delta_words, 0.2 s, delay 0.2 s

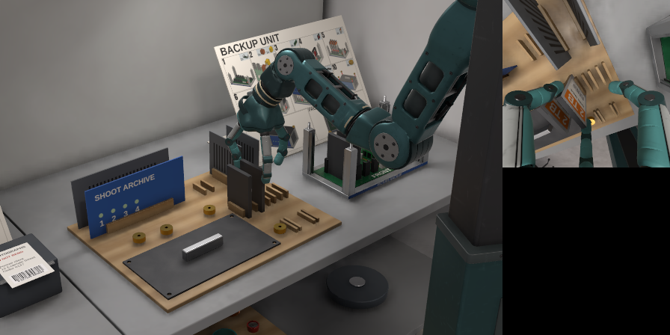R 16 718 1385, 0 100 -1, 94 0 -33, 81, tips 0 -48 153, 42 24 152, -43 25 153. Base. Camera 816, 0 46 89, 100 1 0

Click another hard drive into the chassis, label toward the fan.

R right 0 close 50t500524494i471483491m531483490
